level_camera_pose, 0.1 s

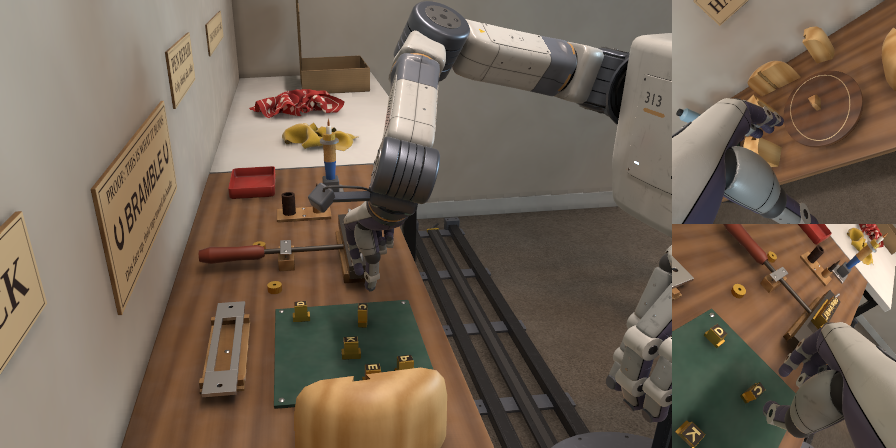R 28 441 779, 0 100 0, -32 0 95, 18, tips 15 24 124, 15 70 125, 6 44 74, -10 40 66, -21 39 60. L 242 268 338, 0 100 0, 96 0 29, 96, tips 15 12 123, 21 -106 124, 4 -106 125, -13 -107 122, -28 -104 102. Base. Camera 539, -1 42 91, 100 3 0
R507610445500600500468500595018t500500500i500500500m500500500r500500500l500500500 L560567334500600500596500529096t500500500i500500500m500500500r500500500l500500500 B500500500

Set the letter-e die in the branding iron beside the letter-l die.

R507610435500600500436500577018i500499500r500500499
